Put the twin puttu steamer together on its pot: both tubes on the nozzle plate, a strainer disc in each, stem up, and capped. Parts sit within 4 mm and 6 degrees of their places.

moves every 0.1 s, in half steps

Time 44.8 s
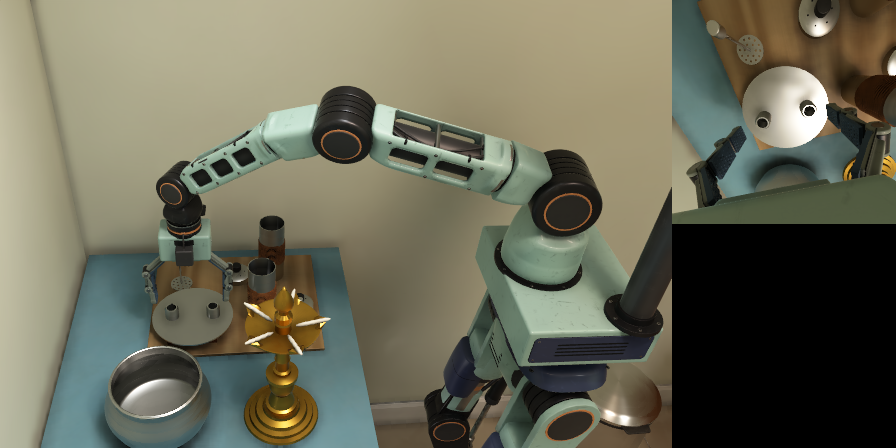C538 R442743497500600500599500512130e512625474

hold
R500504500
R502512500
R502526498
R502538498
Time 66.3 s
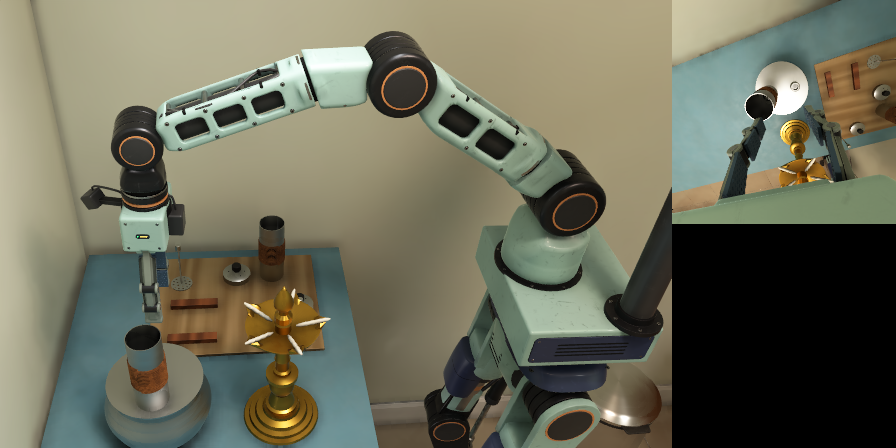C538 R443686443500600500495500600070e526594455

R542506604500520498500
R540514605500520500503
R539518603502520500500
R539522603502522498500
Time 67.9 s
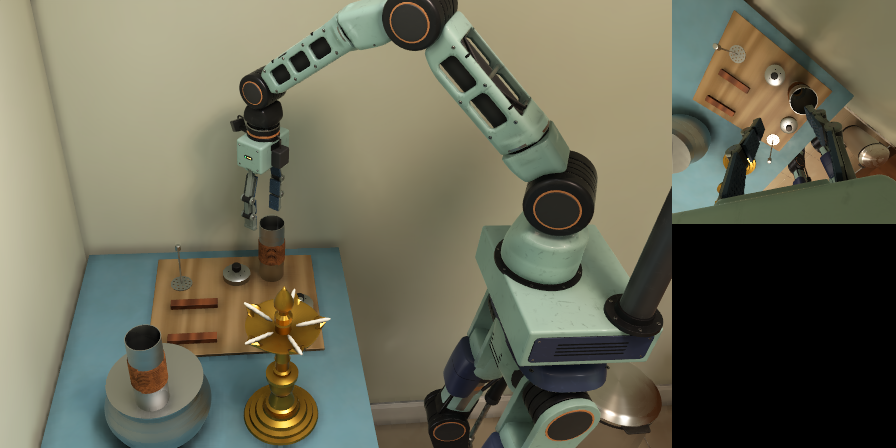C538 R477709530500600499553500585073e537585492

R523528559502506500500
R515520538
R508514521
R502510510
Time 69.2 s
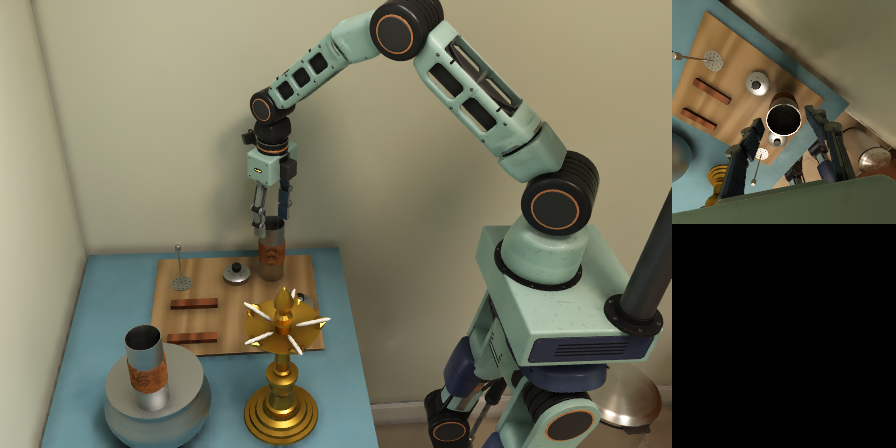C538 R481722537501600500554500584073e533593499

R500524500
R500512500
hold
hold
R500500500500500500471
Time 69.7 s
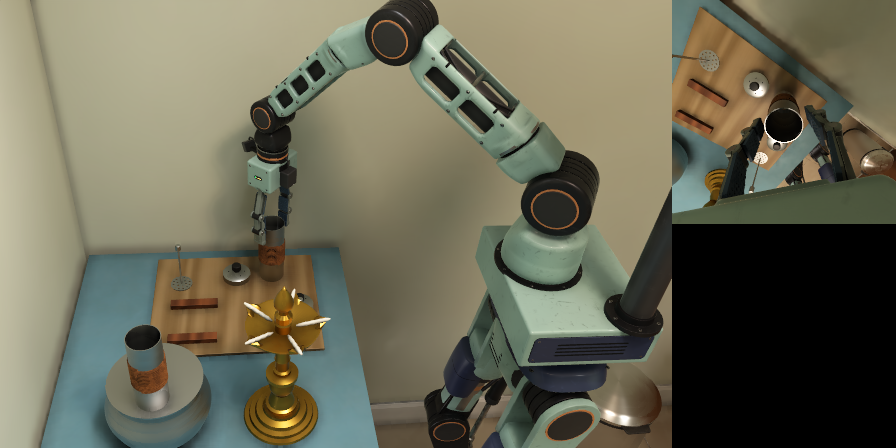C538 R481726537501600500554500584073e532595500

hold
hold
hold
hold
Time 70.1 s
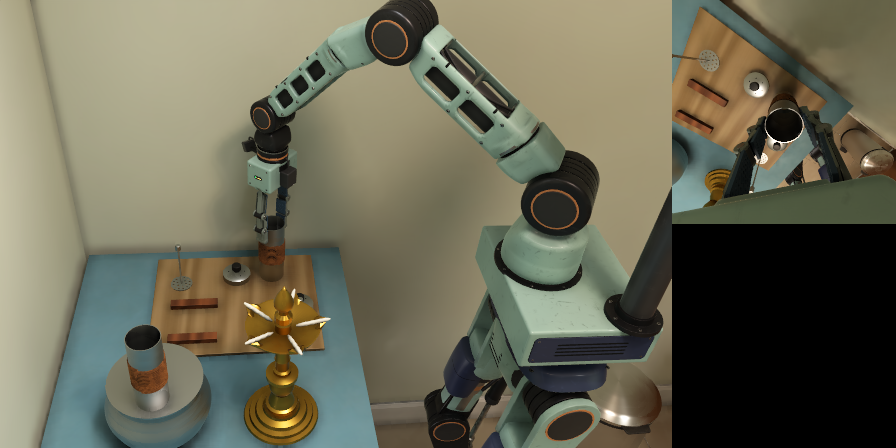C538 R480726537501600500554500584056e532595500

hold
hold
hold
R500492500
R500480500
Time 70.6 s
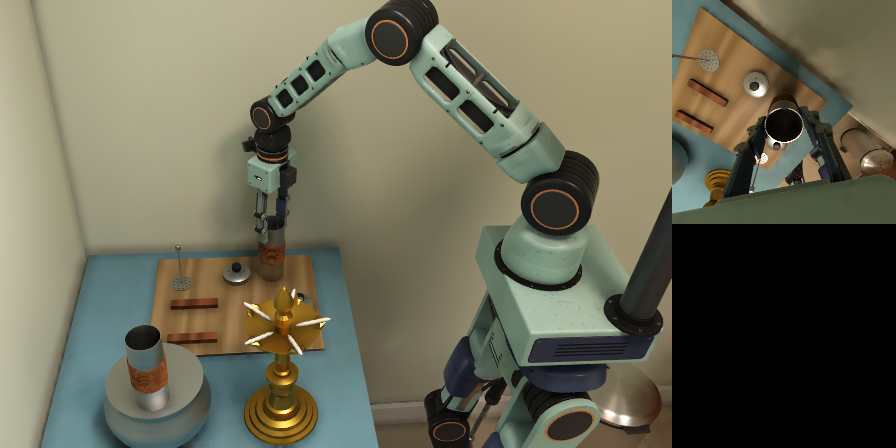C538 R481725537501600500554500584055e532595500

R499452496
R500426488
R497412470
R493408452
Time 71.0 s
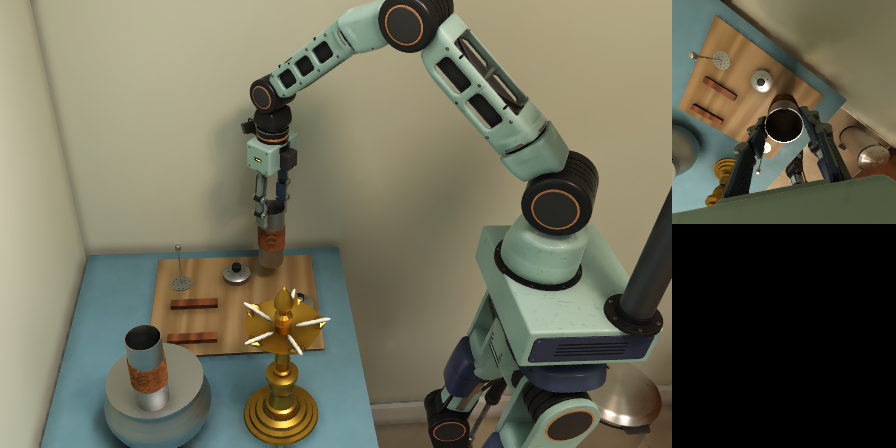C538 R480711534500600500554500584055e537587495

R491422430
R488438413
R485456397
R484472393
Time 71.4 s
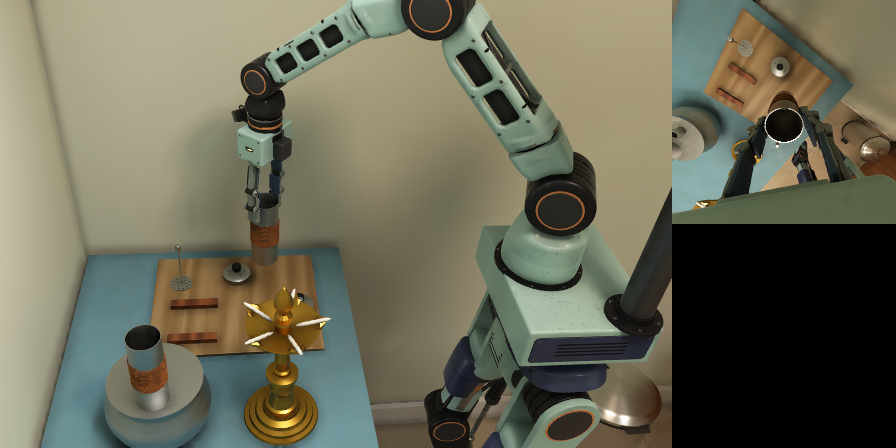C538 R478697516500600501554499584055e543577483

R480482392
R474486393498500500500
R466486394
R457486398
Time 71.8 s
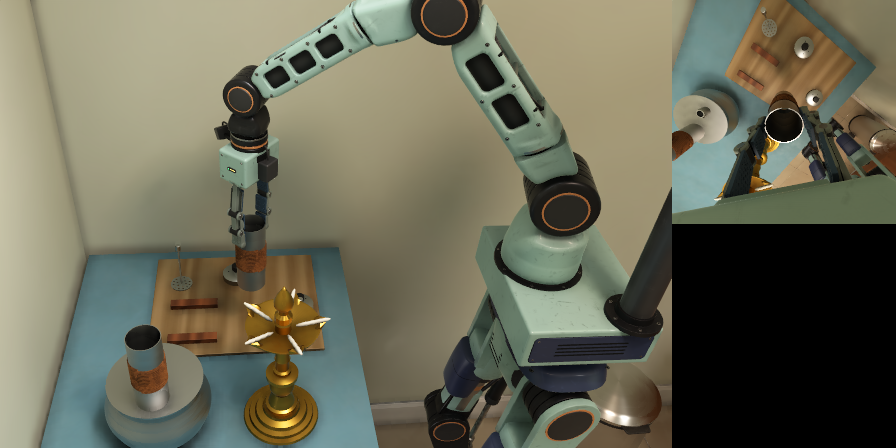C538 R472694493500600500555500584055e543575473

R447486402
R440486407
R433486411
R428486418
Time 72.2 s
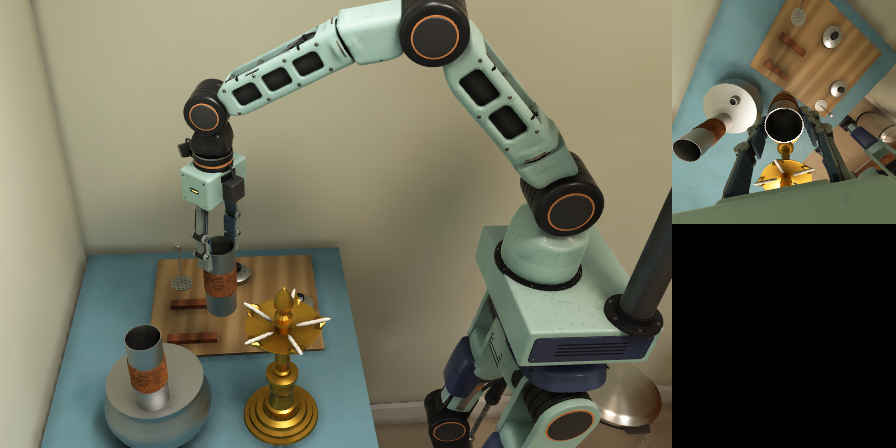C538 R459691472501600501554499584055e537581464

R425488422
R421490425
R428494430
R436498441
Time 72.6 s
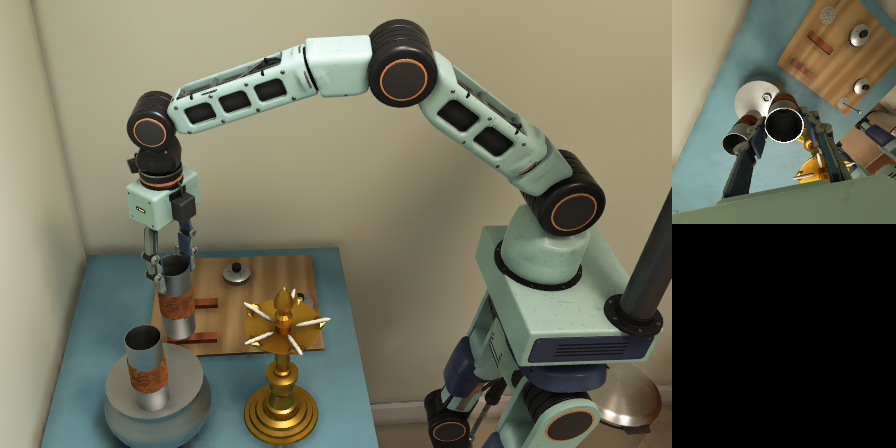C538 R443689456501600501554499584055e526593458

R454504458
R471508473
R485508486
R493506495
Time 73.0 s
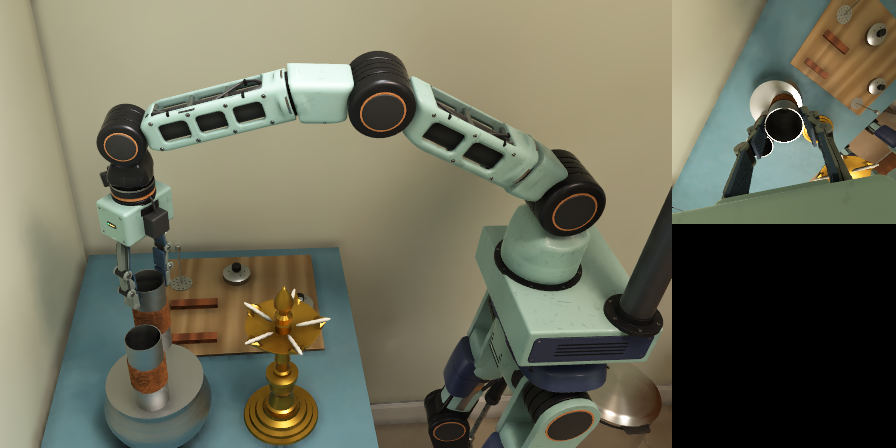C538 R435690449500600500555499584055e521602455

hold
hold
hold
R500504500
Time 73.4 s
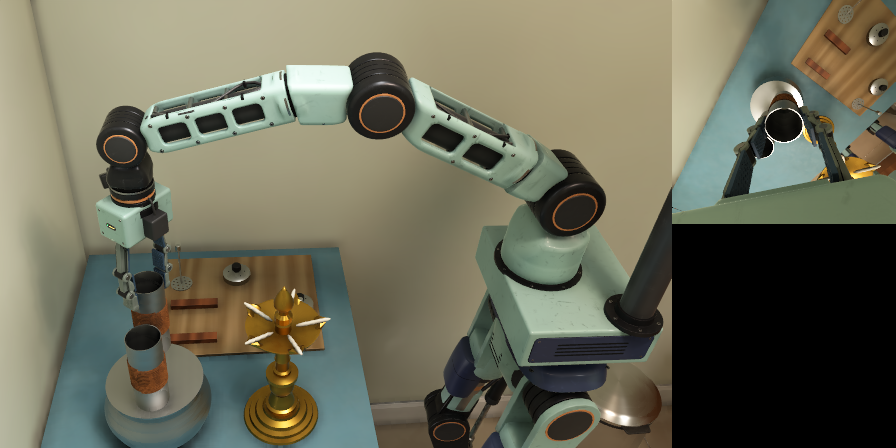C538 R435691449500600500554500584055e521602455

R500512500
R500520500
R500524502
R500524502
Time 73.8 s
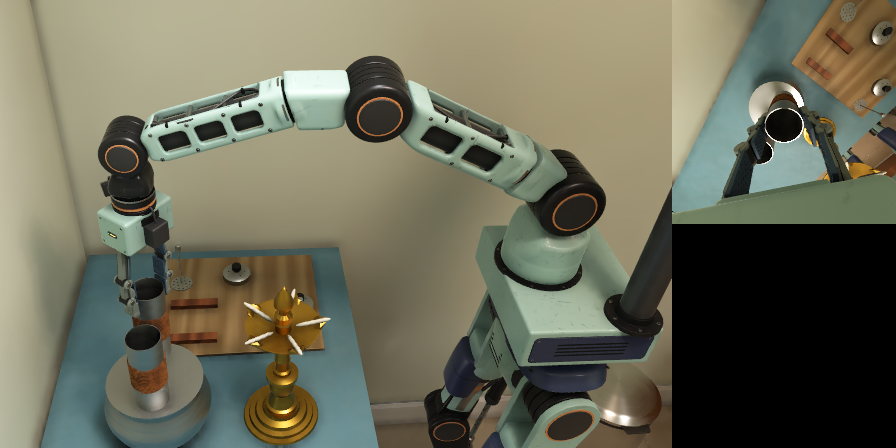C538 R435695449500600500554500584055e520603455

R500522500
R500518500
R500520500
R500526500
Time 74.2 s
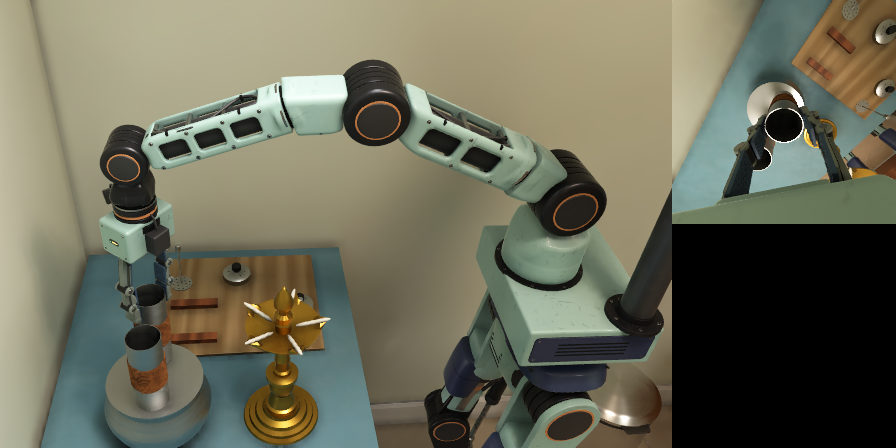C538 R435699449500600500554500584055e520605455

R500526500
R500520498
R500514498
hold
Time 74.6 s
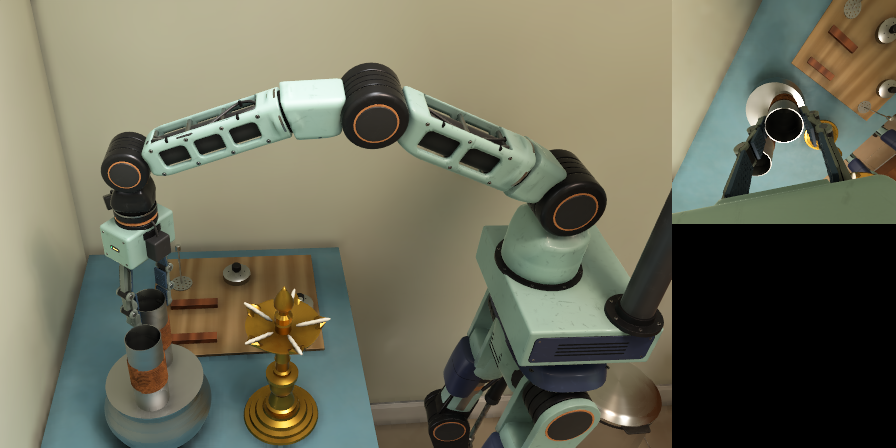C538 R435701449500600501554499584055e519606455

hold
R500506500
R500502500498500500514
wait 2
R500498500500500500500
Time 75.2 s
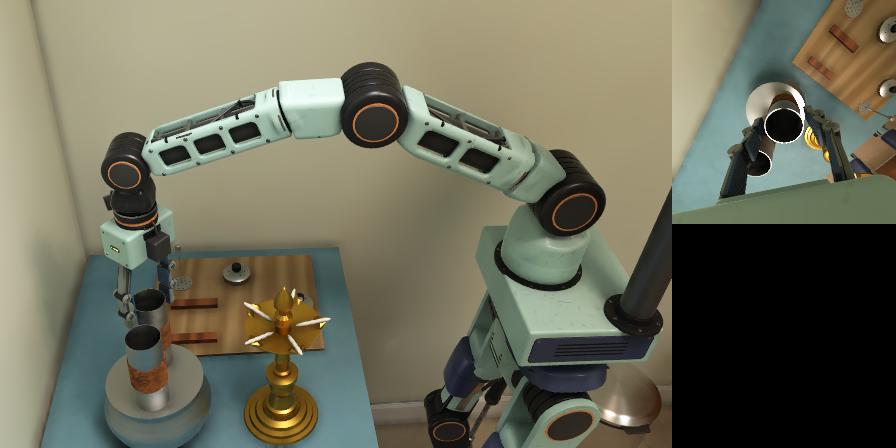C538 R435701449500600500554500584070e519606455

hold
R500500500
hold
hold
R500494500
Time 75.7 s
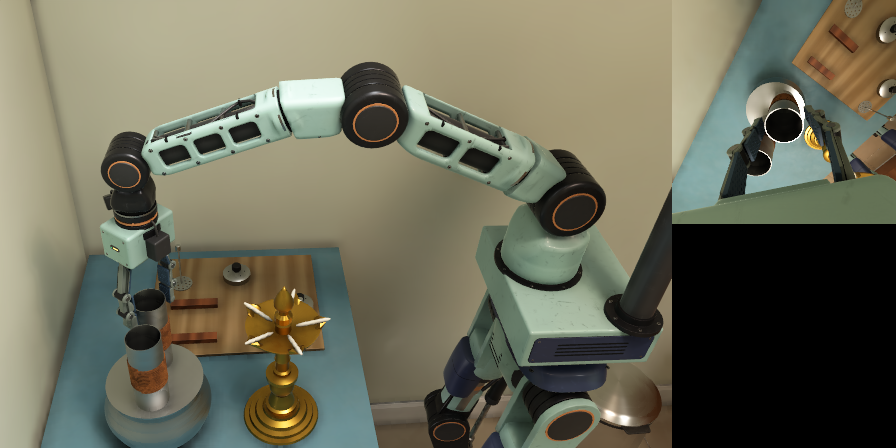C538 R435701449500600500554500584070e519606455

R500482500
R500458500
R505438503
R519438513
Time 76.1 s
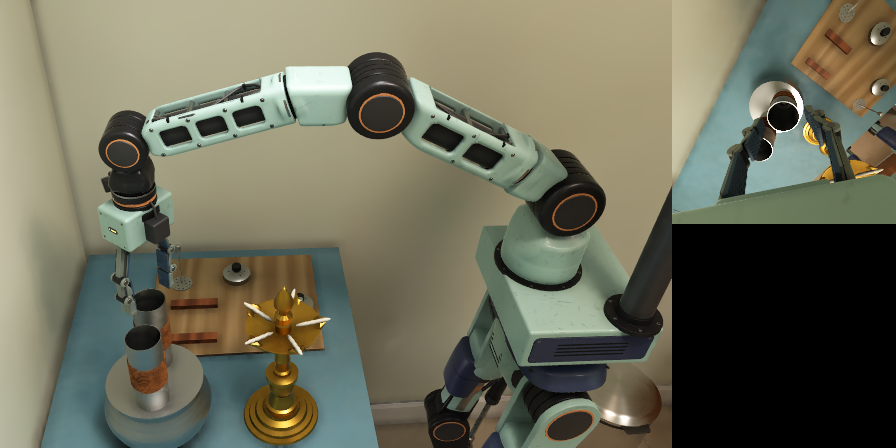C538 R436691450500600500554500584070e521602455

R537452524500500500492
R560478538502500502500
R578500549503500504482
R587520553503500504500
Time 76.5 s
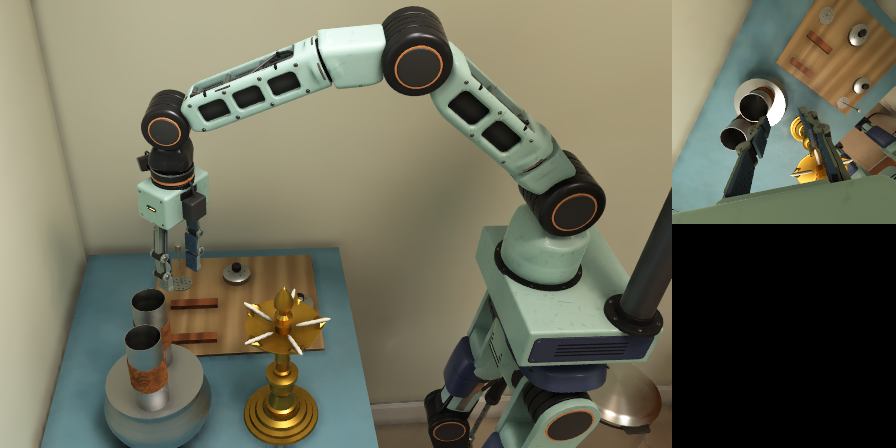C538 R450688458497600501554501584052e532587458

R585532553503500504489
R583542554504500501500
R583544552504500501487
R583548552502500502500
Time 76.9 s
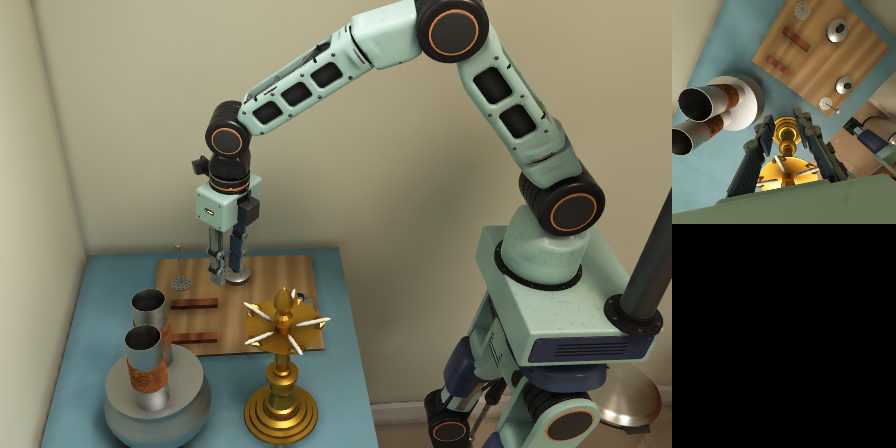C538 R468696470495600503554500584033e542576461

R583550552503500504494
R581552552503500504500
R578552549505500503500
R574554547
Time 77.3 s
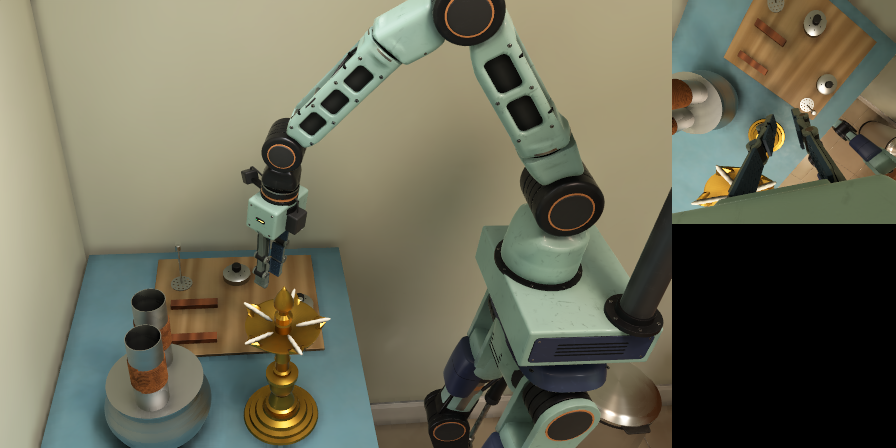C538 R485708481491599506554500584029e548572465

R573558545502502502500
R560554538502502502500
R546548528
R525536516
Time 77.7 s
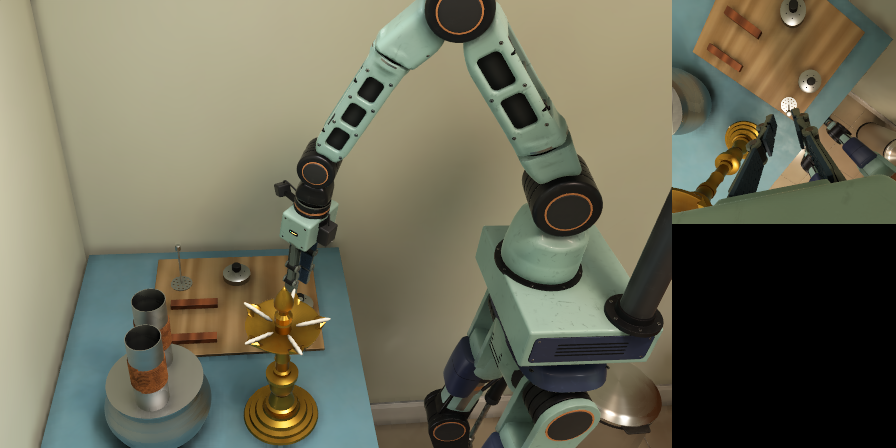C538 R497719488490599506555500584029e546573470

R514526510
R507516505
hold
R500502500
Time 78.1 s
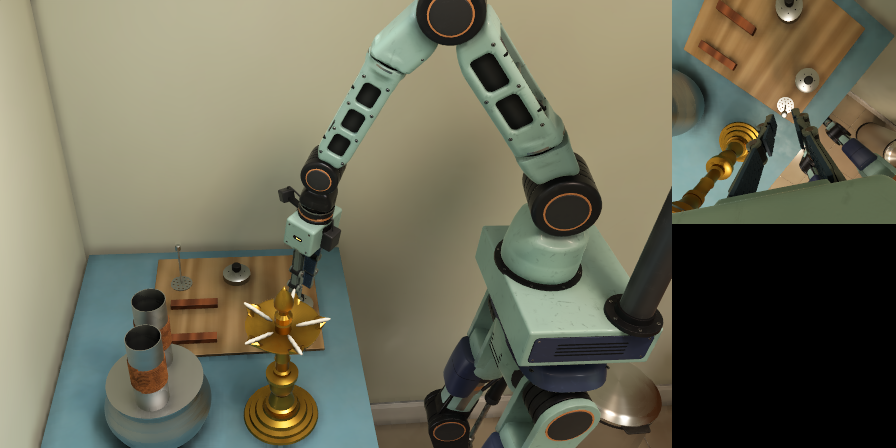C538 R498722489490599507555500584029e544574472

hold
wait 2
R498506500
R498516498
R500530498
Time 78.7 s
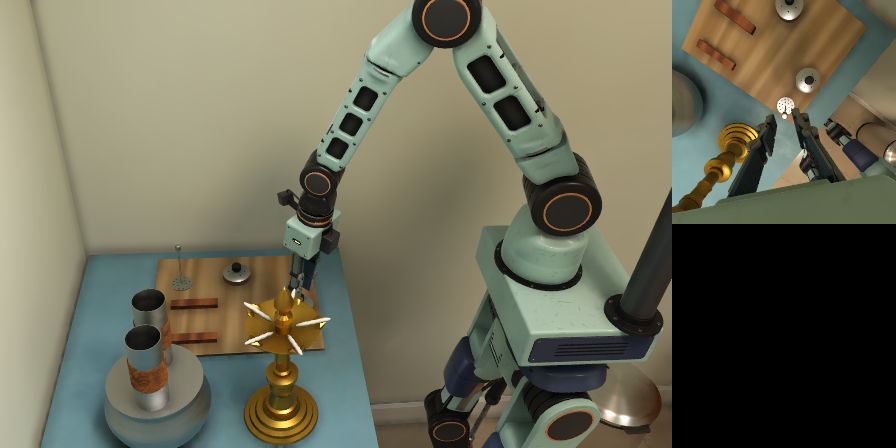C538 R498724489491599507555500584029e543575472

R500536500
R500528500
R500518500
hold
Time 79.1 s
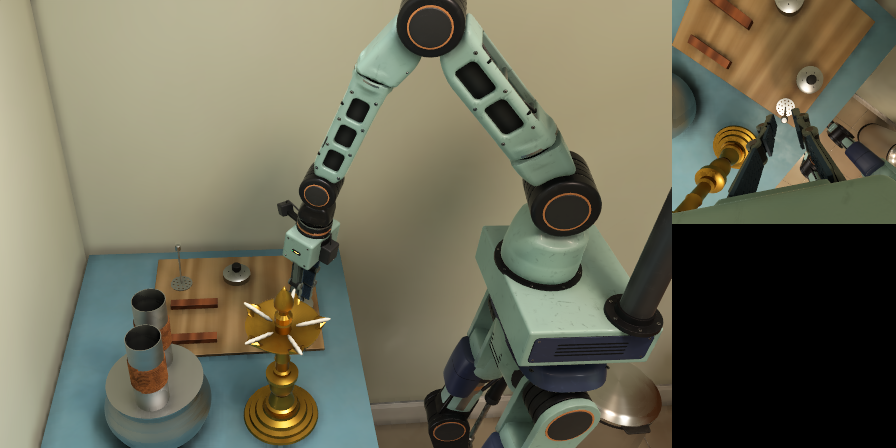C538 R498730489491599507555500584029e538579473

R500502500
hold
R500500500500500502471
hold
hold
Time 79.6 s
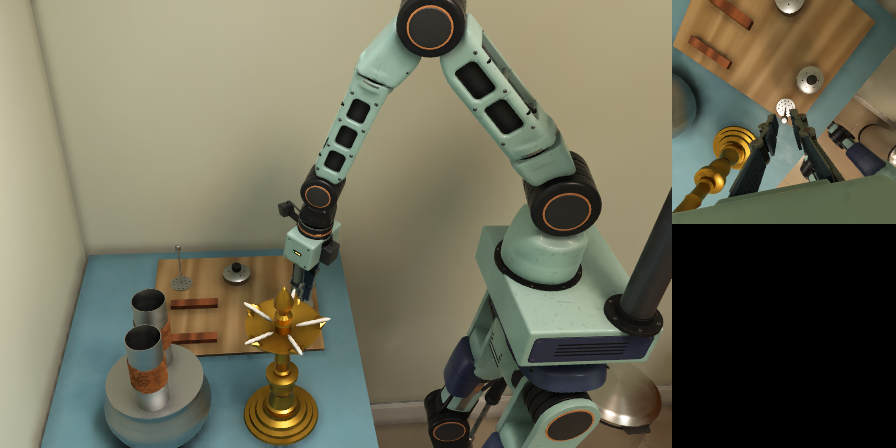C538 R498730489490599507555500584018e538579473

hold
hold
hold
hold
hold
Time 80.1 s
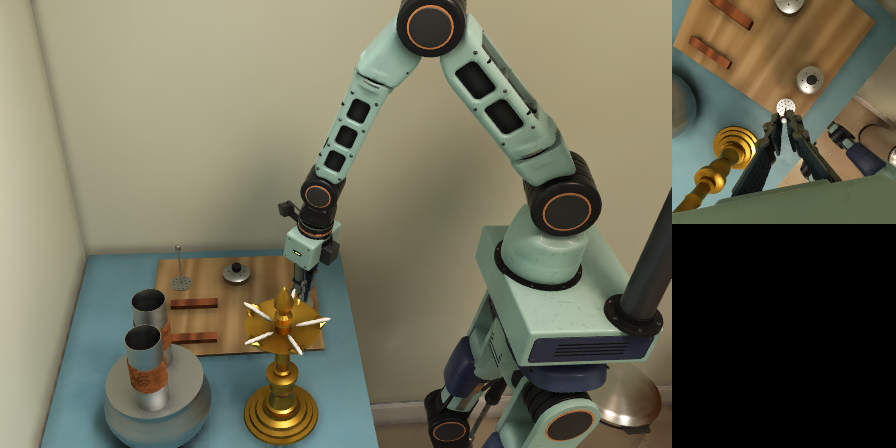C538 R498730489490599507555500584010e538579473

R500492500
R500480500
R500458500
R498434498
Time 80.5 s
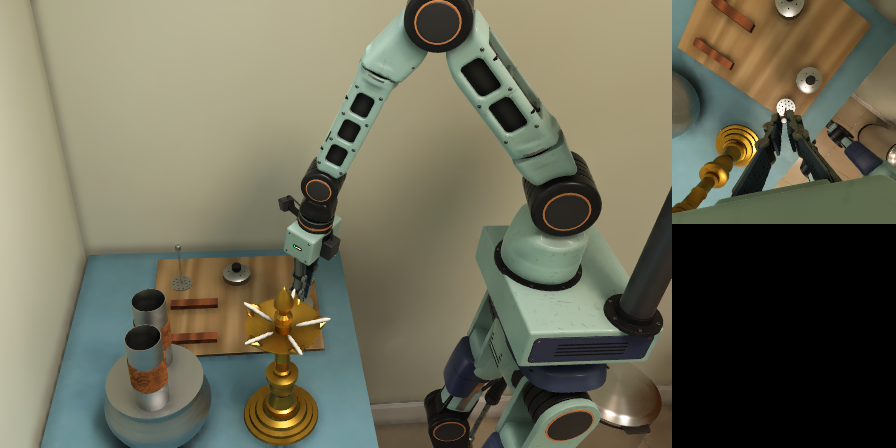C538 R498725489489599507555500584010e542576472

R497412496
R497400494
R492394491
R488394490
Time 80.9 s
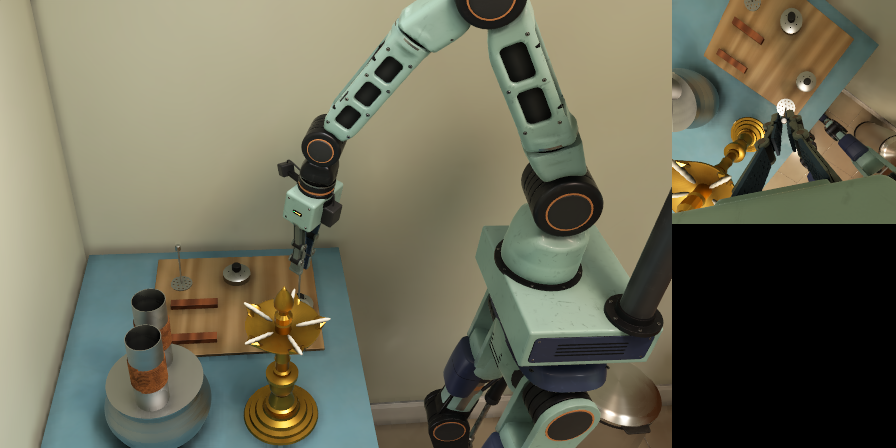C538 R497704488489599507555500584010e557566468

R483394485
R482398481500500498500
R475400474
R466402470
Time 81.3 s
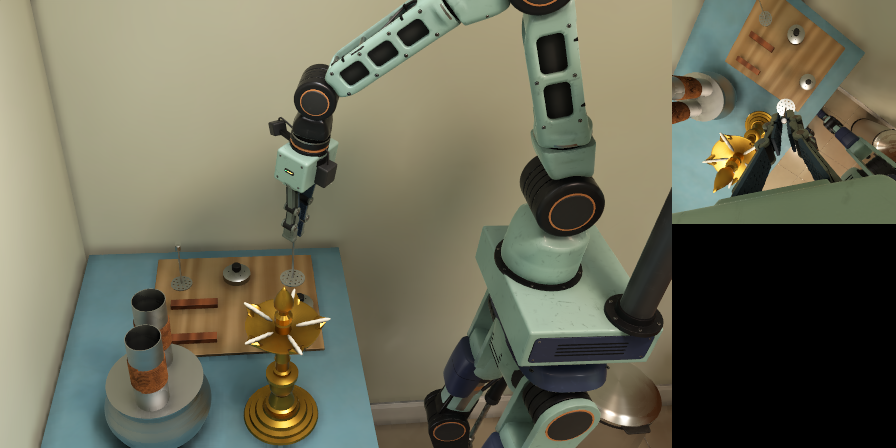C538 R493681484490599507555500584010e570560466

R458410459
R452420450
R442434442
R435448435
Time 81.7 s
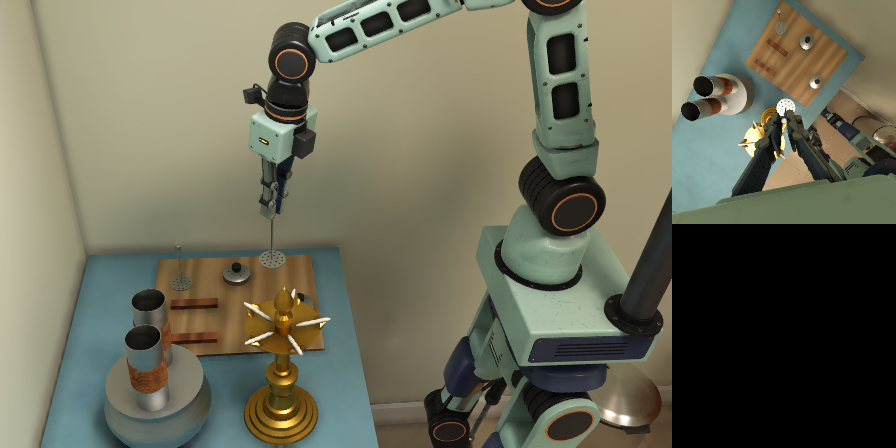C538 R483663473490599507555500584010e571560464

R428466430
R425482424
R423496423
R423504425
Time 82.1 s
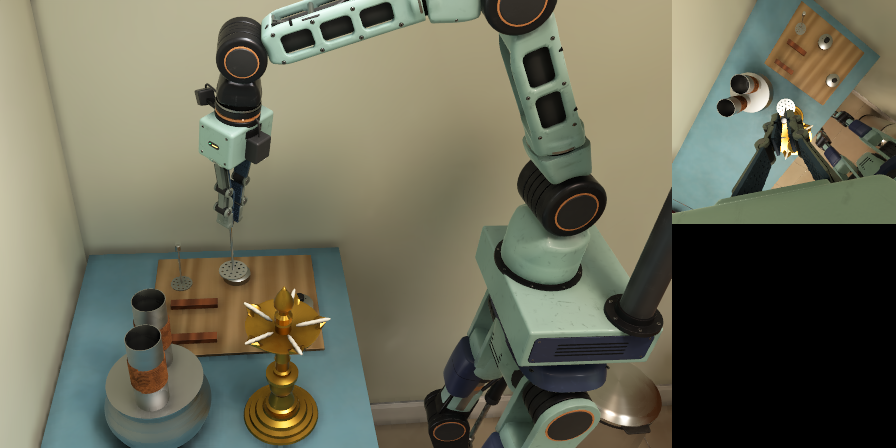C538 R467659457491599507555499584010e558566458

R425508424498498502500
R425510422
R425510424
R426512428
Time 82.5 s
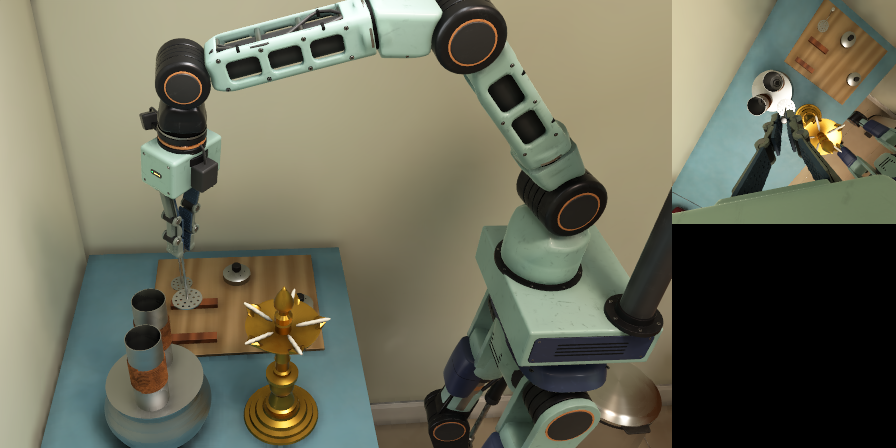C538 R450660441491599507554499584010e543577451

R435514437
R448514449
R465512464
R480512479
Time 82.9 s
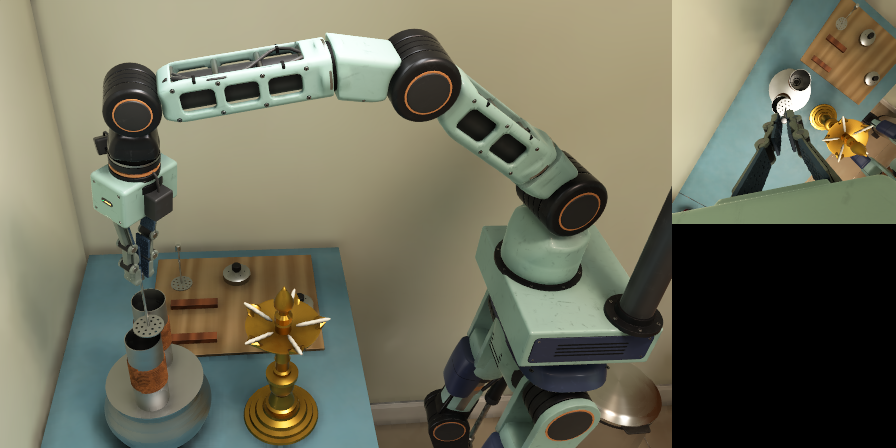C538 R439664429490599507554499584010e531590445

R490508492
R495504497
hold
hold
